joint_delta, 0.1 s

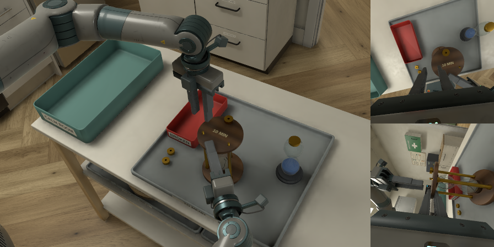R joints 16 1 -28 85 -91 41 13, 611 166 184, 36 93 0, 0 0 -100, 10. L joints 78 40 -83 94 -99 90 -110, 642 244 236, -1 0 -100, 29 -96 0, 35. Torso joints 858. Base. Camera 309 -376 1015, 27 60 -76, 84 -52 -11

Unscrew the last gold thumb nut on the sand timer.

R499500500499501500499490 L517435486399504488174500 B500500500
